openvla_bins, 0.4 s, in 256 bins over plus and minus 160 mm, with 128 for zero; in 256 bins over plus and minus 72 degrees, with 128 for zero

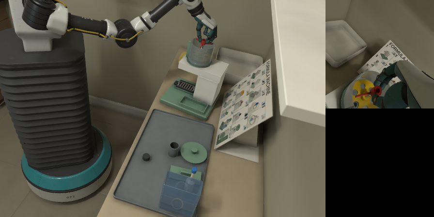R 186 -311 1194, -10 73 68, 99 9 5, 15, tips 15 32 124, 24 62 126, 7 62 125, -10 43 56, -22 42 51. Base. Camera 1633, 11 -74 -67

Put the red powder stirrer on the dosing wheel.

127 132 132 128 128 128 1 128 128 128 128 128 128 128 128 128 128 128 128 128 128 128 128 128 128
